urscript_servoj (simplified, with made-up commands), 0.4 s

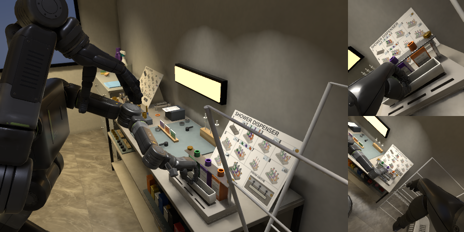R joints 107 67 -39 103 -75 116 -162, 323 -344 548, 0 0 -100, 89 45 0, 96, tips 15 -12 123, 21 106 124, 4 106 125, -13 107 122, -28 104 102. L joints 69 0 -93 72 15 -90 102, 573 -34 88, 29 11 -95, -88 -36 -31, 0, tips 15 -39 124, 24 -52 125, 6 -52 126, -10 -43 56, -22 -42 50. Torso joints 306. Base. Camera 410 -915 736, 10 92 -37, 99 -11 -2
right: servoj([1.8699, 1.1680, -0.6727, 1.7992, -1.3120, 2.0161, -2.8188])
right: rq_move(0)
right: set_thumb([0.015, -0.012, 0.123])
right: set_index([0.021, 0.106, 0.124])
right: set_middle([0.004, 0.106, 0.125])
right: set_ring([-0.013, 0.107, 0.122])
right: set_little([-0.028, 0.104, 0.102])
left: servoj([1.2114, 0.0009, -1.6299, 1.2605, 0.2629, -1.5675, 1.7837])
left: rq_move(255)
left: set_thumb([0.015, -0.039, 0.124])
left: set_index([0.024, -0.052, 0.125])
left: set_middle([0.006, -0.052, 0.126])
left: set_ring([-0.010, -0.043, 0.056])
left: set_little([-0.022, -0.042, 0.050])
set_torso([0.306])
set_base([0.000, 0.000, 0.0000])

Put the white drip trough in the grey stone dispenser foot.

left: servoj([1.2096, 0.0015, -1.6370, 1.2606, 0.2548, -1.5718, 1.7840])
left: set_thumb([0.018, -0.057, 0.117])
left: set_index([0.021, -0.042, 0.122])
left: set_middle([0.005, -0.043, 0.121])
left: set_little([-0.021, -0.041, 0.051])
set_base([0.000, 0.000, 0.0003])
